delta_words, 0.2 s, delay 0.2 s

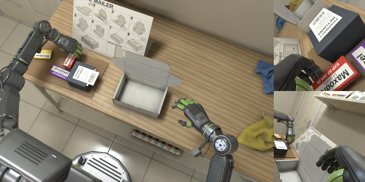R 162 974 290, -43 84 32, -35 -48 80, 50, tips 15 14 124, 21 79 125, 4 79 125, -13 79 122, -27 82 109. L -342 1204 692, 6 99 14, -91 0 40, 43, tips 15 -16 124, 21 -75 125, 4 -75 125, -12 -70 121, -27 -72 110. Base. Camera 2058, 0 93 37, 100 0 0

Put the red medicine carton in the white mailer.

R right 0 close 1t500500500i500500500r500500500l500500500 L right 29 up 79 near 31 close 15t501490498i500505500m500503499r500500500l500500500 B500500500
